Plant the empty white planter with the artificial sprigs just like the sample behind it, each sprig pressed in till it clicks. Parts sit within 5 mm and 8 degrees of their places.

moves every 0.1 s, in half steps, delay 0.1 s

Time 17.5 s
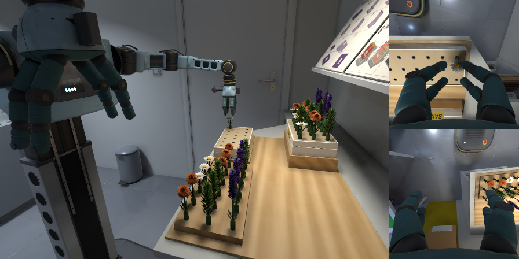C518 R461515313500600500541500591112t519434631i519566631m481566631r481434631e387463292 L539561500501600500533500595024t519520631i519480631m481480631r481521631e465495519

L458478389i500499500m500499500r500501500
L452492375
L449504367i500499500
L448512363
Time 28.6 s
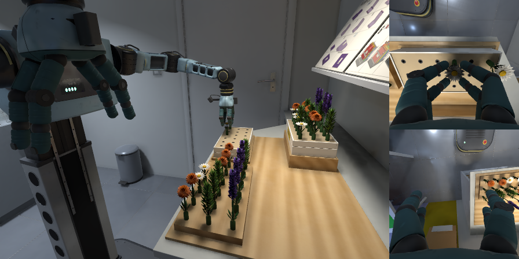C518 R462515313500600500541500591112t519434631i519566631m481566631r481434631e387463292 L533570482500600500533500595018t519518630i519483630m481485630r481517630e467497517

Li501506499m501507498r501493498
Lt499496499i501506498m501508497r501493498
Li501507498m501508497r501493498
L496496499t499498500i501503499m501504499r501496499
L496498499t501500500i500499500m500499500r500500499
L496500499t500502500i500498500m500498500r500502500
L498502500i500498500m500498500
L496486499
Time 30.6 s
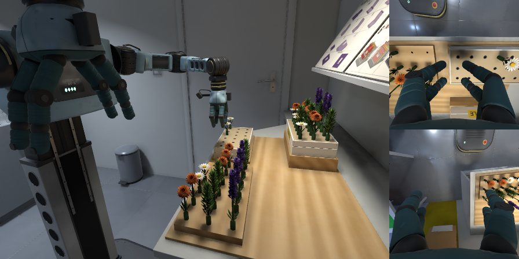C518 R461515313500600500541500591112t519434631i519566631m481566631r481434631e387463292 L519559443500600501532499595027t519522631i519478631m481478631r481522631e477498509

L448532365
L448534365
L447536367
L451536371
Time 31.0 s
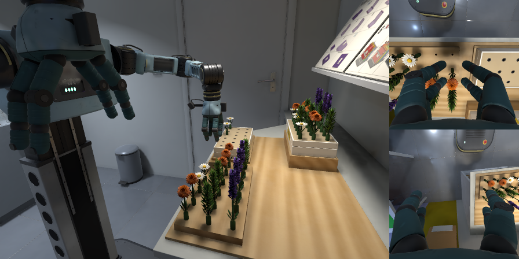C518 R461515312500600500541500591112t519434631i519566631m481566631r481434631e387463292 L511565421500600501533499595027t519522631i519478631m481478631r481522631e486503495

L454534378
L458530392
L465526412
L475518440
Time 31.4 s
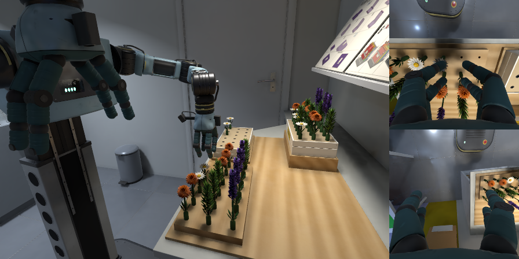C518 R461515312500600500541500591112t519434631i519566631m481566631r481434631e387463292 L504570401500600501533499595027t519522631i519478631m481478631r481522631e492509478

L485510467
hold
hold
hold
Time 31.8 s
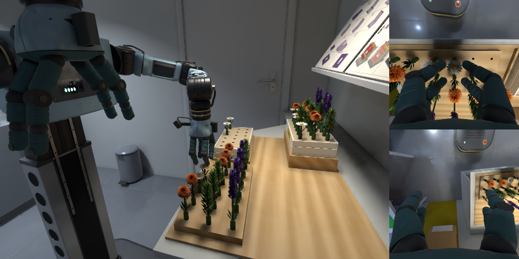C518 R461515312500600500541500591112t519434631i519566631m481566631r481434631e387463292 L501572395500600500533500595027t519522631i519478631m481478631r481522631e493511471

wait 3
L499500504
L501500504
hold
hold
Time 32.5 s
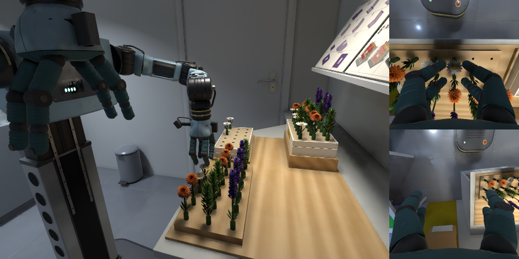C518 R461515312500600500541500591112t519434631i519566631m481566631r481434631e387463292 L501572395500600500533500595027t519522631i519478631m481478631r481522631e493511471

hold
L498516502
L498530502t500499500i500501500m500502500e499506496
L498536502t500495499i500506499m500507498r500494499
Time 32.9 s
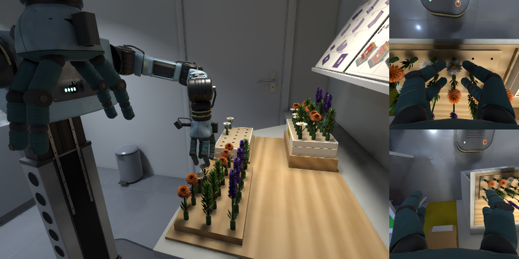C518 R461515312500600500541500591112t519434631i519566631m481566631r481434631e387463292 L502574395500600500533500595027t519522631i519478631m481478631r481522631e493511471

L500532502t500499500i500501500m500501500r500499500
L498520502
L498510502
hold
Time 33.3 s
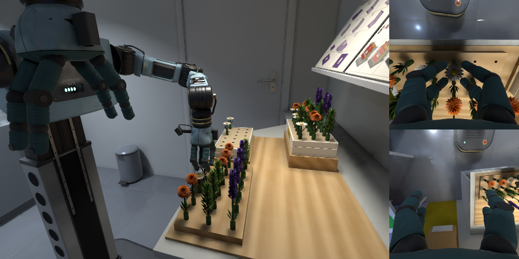C518 R461515312500600500541500591112t519434631i519566631m481566631r481434631e387463292 L502579395500600500533500595024t519520631i519480631m481480631r481520631e492513471

Lt500495500i500504500m500505500r500496500
hold
Lt500495500i500505500m500506500
Lt500498499i500503499m500504498
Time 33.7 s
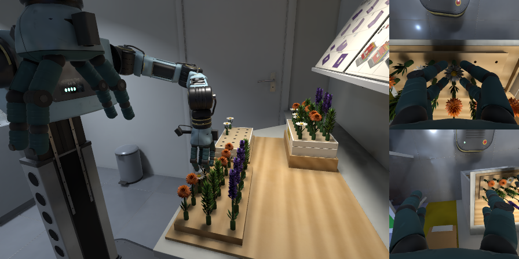C518 R461515312500600500541500591112t519434631i519566631m481566631r481434631e387463292 L502579395500600500533500595020t519518632i519481631m481482632r481519631e492513471

Lt499495498i500508497m500509497r500493498
Lt499494497i500510496m500510495r500490496
Lm500509497
Li500508497m500509497
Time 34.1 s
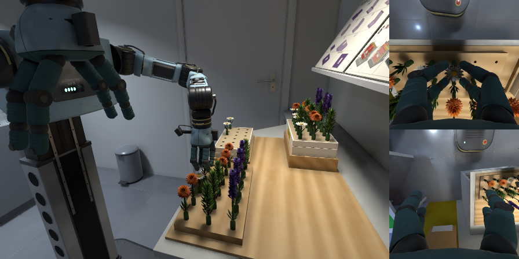C518 R461515312500600500541500591112t519434631i519566631m481566631r481434631e387463292 L502579395500600500533500595017t519517631i519483631m481484631r481517631e492513471

Lt500495498r500492497
hold
hold
L500468502
L501438506
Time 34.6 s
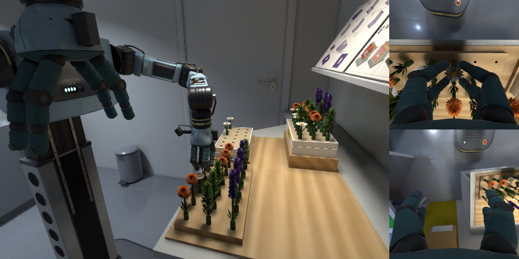C518 R461515312500600500541500591112t519434631i519566631m481566631r481434631e387463292 L502579395500600500533500595017t519516630i519483630m481484631r481517630e492513471

L506418525
L515420551
L527430579
L535442600
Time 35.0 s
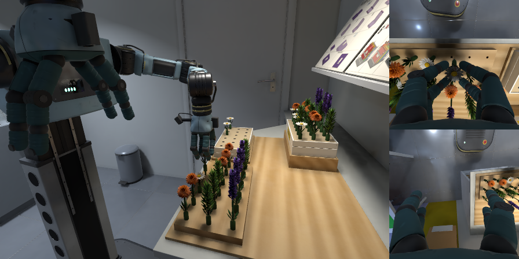C518 R461515312500600500541500591112t519434631i519566631m481566631r481434631e387463292 L503568398500600500532500595017t519516630i519483630m481484631r481517630e493509475

L543456620
L545466630
L546478638e455466600
L548484641
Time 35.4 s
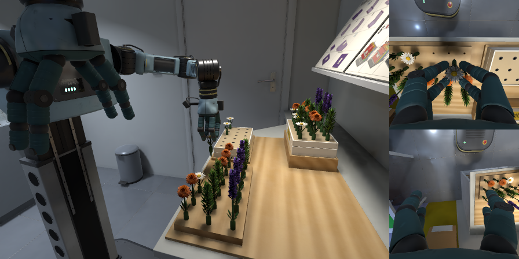C518 R461515312500600500541500591112t519434631i519566631m481566631r481434631e387463292 L509560416500600499533501595017t519516630i519483630m481484631r481517630e489504490

L548492641
L548494641
L548500639
L548500639
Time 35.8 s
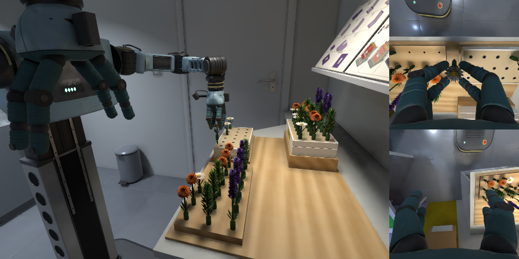C518 R461515312500600500541500591112t519434631i519566631m481566631r481434631e387463292 L518558439500600499533501595017t519516630i519483630m481484631r481517630e479499506

L545502632
L540504621
L533504600
L527502579
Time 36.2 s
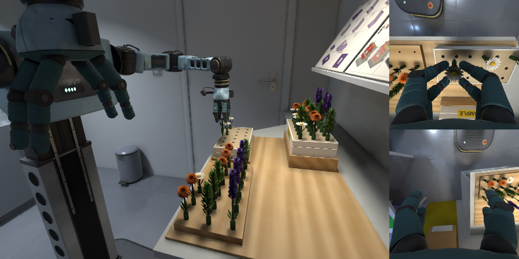C518 R461515313500600500541500591112t519434631i519566631m481566631r481434631e387463292 L525558461500600499533501595017t519516630i519483630m481484631r481517630e471497515

L517500549
hold
hold
hold
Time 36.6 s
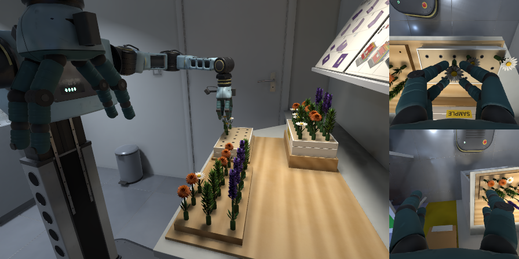C518 R462515313500600500541500591112t519434631i519566631m481566631r481434631e387463292 L529559471500600499533501595017t519516630i519483630m481484631r481517630e468496517

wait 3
L496500497
hold
L496498497
hold
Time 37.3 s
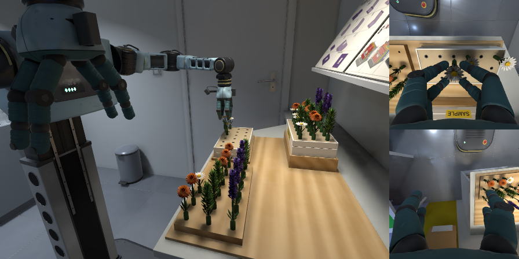C518 R461515313500600500541500591112t519434631i519566631m481566631r481434631e387463292 L529559471500600500533500595017t519517630i519483630m481483631r481517630e468496517

hold
L496516497
L496534497
L498538498
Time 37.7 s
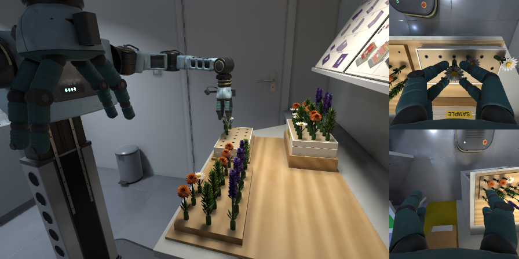C518 R461515313500600500541500591112t519434631i519566631m481566631r481434631e387463292 L529560471500600500533500595017t519517630i519483630m481483631r481517630e468496517

L498532498
L498524500
L498520500
L498512500
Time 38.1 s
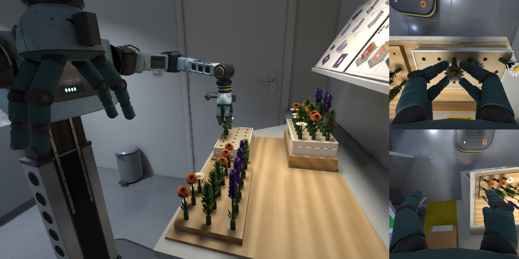C518 R462515313500600500541500591112t519434631i519566631m481566631r481434631e387463292 L529566471500600500533500595017t519517630i519483630m481483631r481517630e469497516

hold
hold
hold
L498512500
L498524500
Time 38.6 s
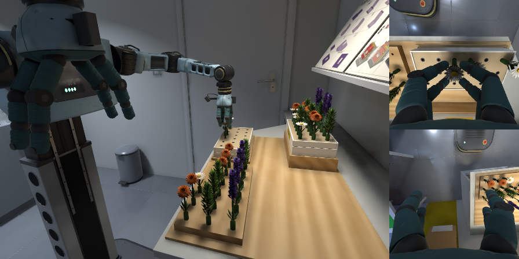C518 R461515313500600500541500591112t519434631i519566631m481566631r481434631e387463292 L529567471500600500533500595017t519517630i519483630m481483631r481517630e469497516

L498528500
L498522500
L496512499
hold
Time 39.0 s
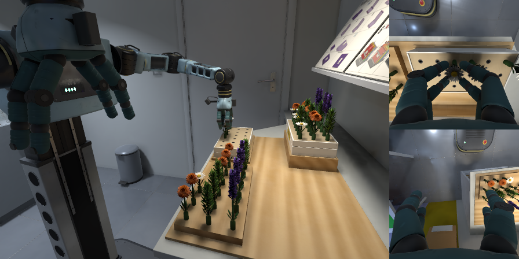C518 R461515313500600500541500591112t519434631i519566631m481566631r481434631e387463292 L529570471500600500533500595017t519517630i519483630m481484631r481517630e469498516

L498510502
hold
hold
L498508500
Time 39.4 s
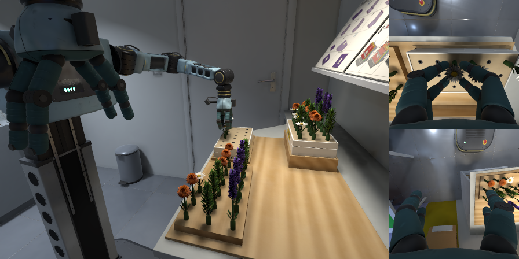C518 R461515312500600500541500591112t519434631i519566631m481566631r481434631e388463292 L529571471501600500532500595017t519517630i519483630m481484631r481517630e469498516

L498504500
L498498500
L498494500
hold
hold
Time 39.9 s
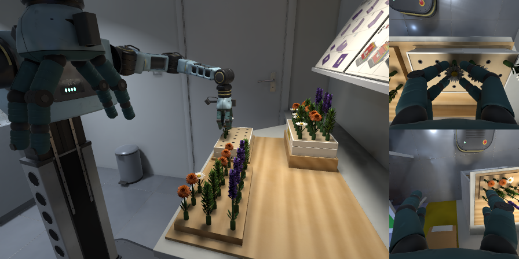C518 R462515313500600500541500591112t519434631i519566631m481566631r481434631e388463292 L529570471500600500533500595017t519517630i519483630m481484631r481518630e469498516

hold
L498494500
L498492500
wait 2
Lt500495499i499508497m499509496r499491497
Li499508497m499509496r499491497
Li499508498m499509496r499491497
hold
L496496497t500497500i499504499m499505499r499495499
L496498497t500501500i500500499m500501500r500501500
L496502497t500502500i500498500m500498500r500502500
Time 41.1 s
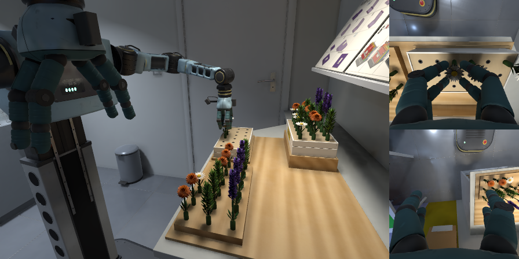C518 R462515313500600500541500591112t519434631i519566631m481566631r481434631e387463292 L529570471500600500533500595018t519517631i519483631m481483631r481518631e469498516

Lt500503500i500498500m500497500r500502500
L498486500i500498500
L498454500t500501500
L492432485
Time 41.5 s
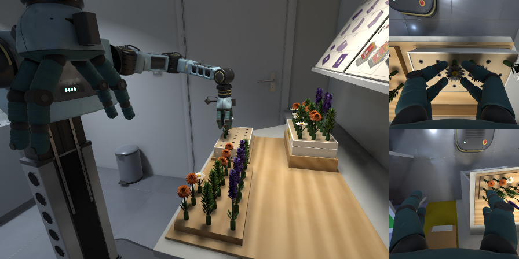C518 R461515313500600500541500591112t519434631i519566631m481566631r481434631e387463292 L529569471500600500533500595023t519521631i519481631m481481631r481520631e469498516

L482428459m500499500
L470440429t500501500i500499500m500498500r500501500
L462458401t499501500i500498500e532500475
L455476382e544502462
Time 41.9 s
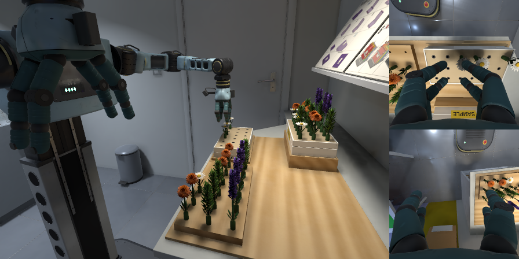C518 R461515313500600500541500591112t519434631i519566631m481566631r481434631e387463292 L526559463501600500533500595025t519521631i519480631m481479631r481521631e469497516

L451492369r500501500e552508451
L448506365t500501500e558520438
L448514365e559524430
L448520365
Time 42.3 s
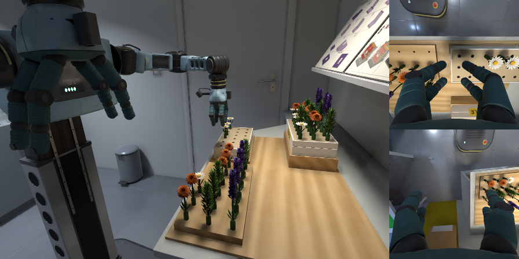C518 R461515312500600500541500591112t519434631i519566631m481566631r481434631e387463292 L519558442500600501533499595027t518522631i519478631m481478631r481522631e477498508

L448524365
L448528365
L448532365
L447534367
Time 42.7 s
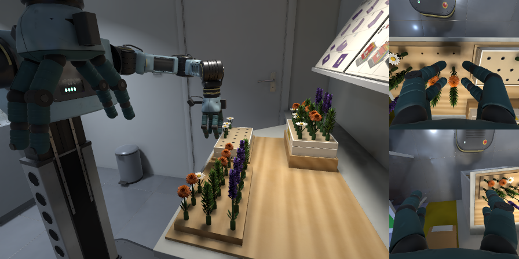C518 R461515312500600500541500591112t519434631i519566631m481566631r481434631e387463292 L511562420500600501533499595028t519522631i519478631m481478631r481522631e487503494

L447536367
L449534369e524526380
L452534373e516522381
L456532388
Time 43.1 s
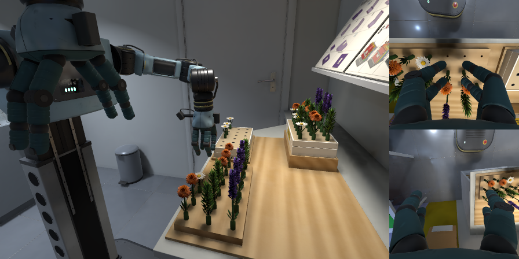C518 R461515312500600500541500591112t519434631i519566631m481566631r481434631e387463292 L503568397500600501532499595028t519522631i519478631m481478631r481522631e493508476

L464526406
L474518433
L485510463
hold
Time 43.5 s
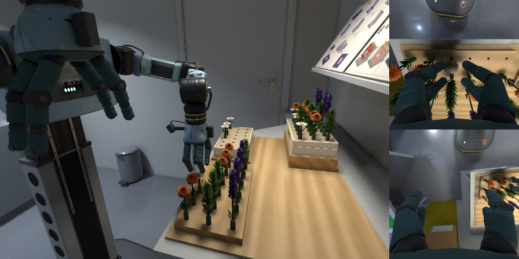C518 R461515312500600500541500591112t519434631i519566631m481566631r481434631e387463292 L497572382500600501532499595028t519522631i519478631m481478631r481522631e494511459

hold
hold
hold
hold
hold
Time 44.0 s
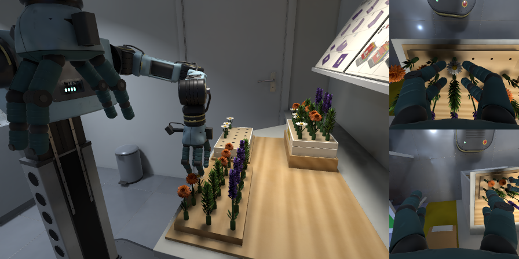C518 R461515312500600500541500591112t519434631i519566631m481566631r481434631e387463292 L497572381500600500533500595028t519522631i519478631m481478631r481522631e493512458

hold
L499500504
hold
L499500504
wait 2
L499514504
L499530504t500499500m500501500
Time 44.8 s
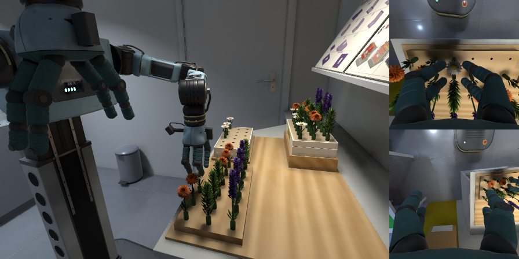C518 R461515312500600500541500591112t519434631i519566631m481566631r481434631e387463292 L497573381500600500533500595028t519522631i519478631m481478631r481522631e493512458

L500536502t500496499i500505499m500506498r500494499
L500532502t500499500i500499500m500501500r500500501
L498520502t500497499i500504499m500505499r500495499
Lt500501501i500499501m500498501r500501501
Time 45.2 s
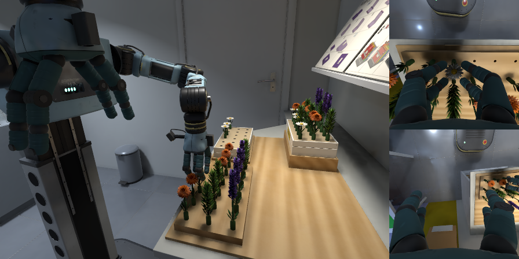C518 R461515312500600500541500591112t519434631i519566631m481566631r481434631e387463292 L497578382500600500533500595024t519520631i519480630m481481630r481520631e493514458

Lt500501500r500501500
Li500503501m500498501
L500500502
Li500505500
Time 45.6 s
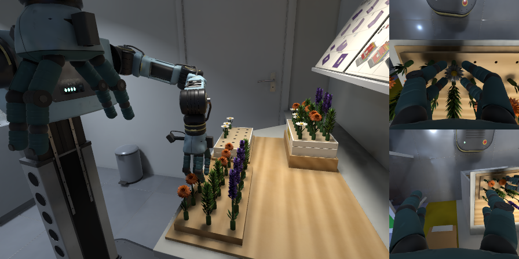C518 R461515312500600500541500591112t519434631i519566631m481566631r481434631e387463292 L497579382500600500533500595024t519521631i519481631m481480631r481520631e492515458

Li500505500
Lt500498500i500503499m500504499r500496499
Lt500496499i500505498m500507498r500494498
Li500505498m500507498r500493498
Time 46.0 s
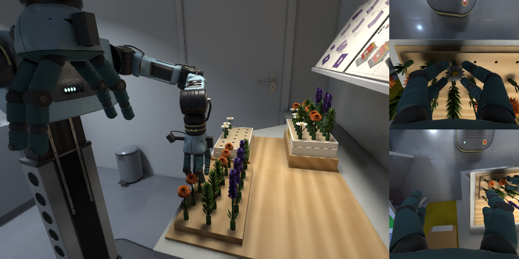C518 R461515312500600500541500591112t519434631i519566631m481566631r481434631e387463292 L497579382500600500533500595021t519521631i519484631m481481631r481520631e492515458

Li500507497m500506498
Lt500497499
Li500506498m500504499
hold
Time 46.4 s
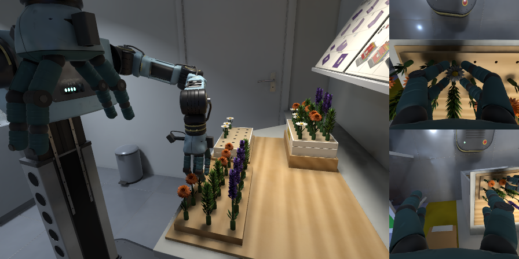C518 R461515312500600500541500591112t519434631i519566631m481566631r481434631e387463292 L497579382500600500533500595018t519520630i519485630m481484630r481519630e492515458

hold
L500468502
L501438506
L508420529
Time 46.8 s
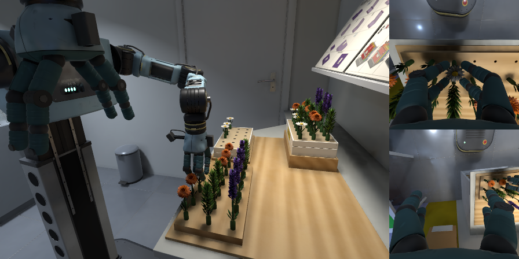C518 R461515312500600500541500591112t519434631i519566631m481566631r481434631e387463292 L497577382500600500533500595018t519519630i519485630m481483630r481518630e493514458

L518420557m500505498
L529432589t500496499i500506498m500506498r500494498e506462582
L540444613i500507498m500507498r500493498
R499498504 L545458628t500495499m500507498r500492498
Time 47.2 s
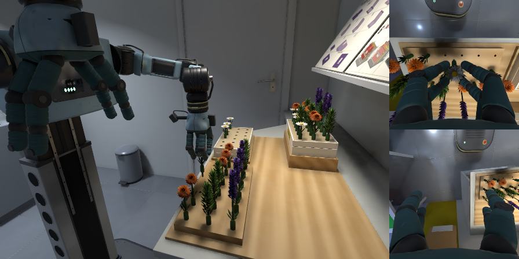C518 R461515312500600500541500591112t519434631i519566631m481566631r481434631e387463292 L500564391501600499533500595018t519519630i519485630m481484630r481518630e494509466

L546470636
L548480639
L548486641i500508497
L550492641r500493498
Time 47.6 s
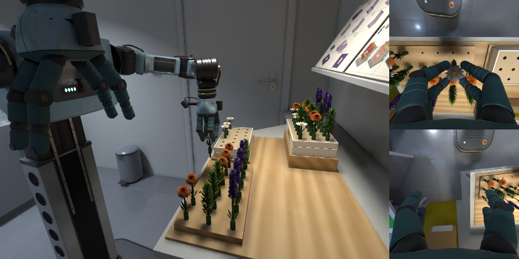C518 R461515312500600500541500591112t519434631i519566631m481566631r481434631e387463292 L508559413500600499533501595017t519519630i519485631m481484630r481518630e491504485

L550496641
L548500639
L545500630
L538500611
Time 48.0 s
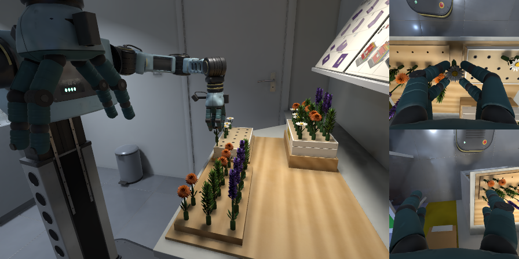C518 R461515313500600500541500591112t519434631i519566631m481566631r481434631e387463292 L517559436500600499533501595017t519519630i519485630m481484630r481518630e482501502

L529502589
L518500557
Lt500498499i500504499m500504499r500496499
hold
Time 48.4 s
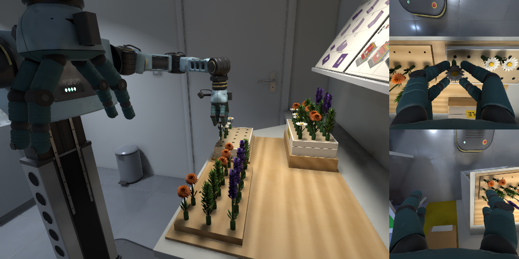C518 R462515313500600500541500591112t519434631i519566631m481566631r481434631e387463292 L522559449500600499533501594017t519519630i519485630m481484630r481518630e475499510

hold
hold
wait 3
L496498497
hold
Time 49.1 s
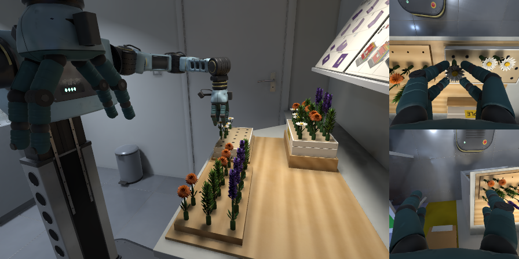C518 R462515313500600500541500591112t519434631i519566631m481566631r481434631e387463292 L522559450500600500533500595018t519519630i519484631m481484631r481519631e475499511

hold
hold
hold
L496518499
L496536497
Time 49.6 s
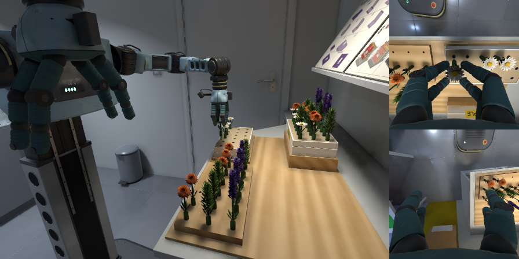C518 R462515313500600500541500591112t519434631i519566631m481566631r481434631e387463292 L522559450500600500533500595019t519519630i519484631m481484631r481519631e475499510

L496540497e505504495
L498532500
L498524500
L498520502
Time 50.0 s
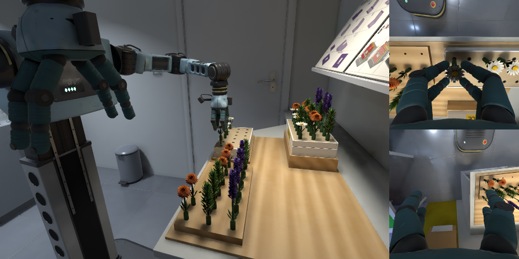C518 R462515313500600500541500591112t519434631i519566631m481566631r481434631e387463292 L522564449500600500533500595019t519519630i519484631m481484631r481519631e475500510

L498514500
hold
hold
hold
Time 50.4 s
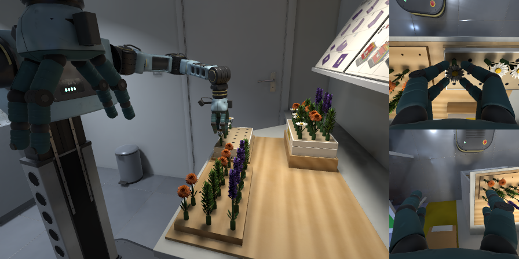C518 R462515313500600500541500591112t519434631i519566631m481566631r481434631e387463292 L522567449500600500533500595019t519519630i519484631m481484631r481519631e476500510

hold
L496512499
L496524501
L498528502
L498522500
